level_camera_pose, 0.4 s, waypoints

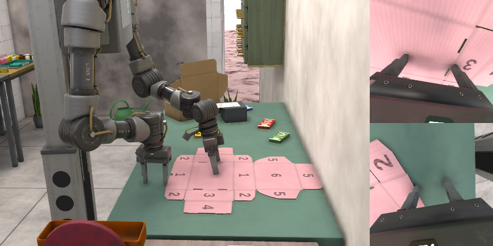R -129 640 1389, -1 100 0, -98 -1 21, 60. L 89 637 1500, 18 98 -2, 11 0 99, 110. Base. Camera 654, -1 30 95, 100 4 0
R468660597499600500402499521060 L522659625518598498511500599110 B500500500

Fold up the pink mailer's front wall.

R470660597499600501402498521060 L522663626517598498511500599110
